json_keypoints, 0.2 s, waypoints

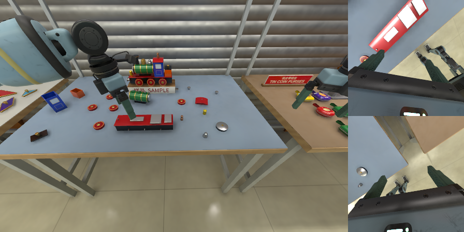R 559 -461 180, 0 0 -100, -32 -95 0, 110. L 550 185 173, -2 -15 -99, -77 -63 11, 110. Base. Camera 224 3 445, 73 3 -69, 4 -100 0
{"right": {"points": [559.0, -461.0, 300.0, 580.0, -399.5, 180.0, 538.7, -522.8, 180.1]}, "left": {"points": [552.9, 202.8, 291.2, 499.8, 144.3, 179.9, 600.0, 225.9, 165.2]}, "base": [0.0, 0.0, 0.000]}

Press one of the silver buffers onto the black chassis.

{"right": {"points": [559.1, -460.9, 300.0, 580.1, -399.5, 180.0, 538.8, -522.8, 180.1]}, "left": {"points": [555.1, 195.5, 291.4, 502.8, 146.9, 175.1, 604.5, 227.6, 168.3]}}
